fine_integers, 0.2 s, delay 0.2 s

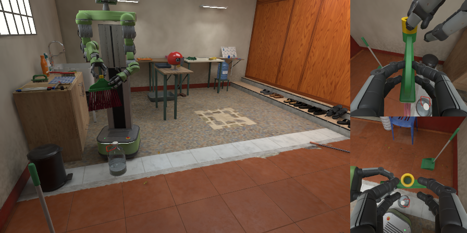R 554 37 1034, 51 29 -81, 50 -87 0, 37, tips 18 -27 146, 18 27 146, -18 26 146, -18 -26 146. L 545 101 955, 47 -73 -50, -86 -51 -7, 5, tips 18 10 146, 18 -11 146, -18 -20 146, -18 19 146. Base. Camera 2111 526 1347, -92 6 -39, 5 100 2
55357,3651,103410,-27517,-7351,-8966,3744,1835,-2662,14647,1842,2682,14613,-1842,2612,14619,-1842,-2610,14638,54530,10147,95498,20538,-12266,12400,540,1842,1022,14562,1842,-1117,14578,-1842,-1998,14562,-1842,1905,14559,0,0,0

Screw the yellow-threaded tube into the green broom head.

53937,-3535,105179,-27433,-9597,-6968,3714,1810,-2584,14641,1842,2685,14592,-1842,2568,14613,-1842,-2618,14622,54500,10145,95559,20513,-12250,12437,0,1842,-1486,13071,1842,2302,12382,-1842,1583,12717,-1842,-1698,12644,12,4,0
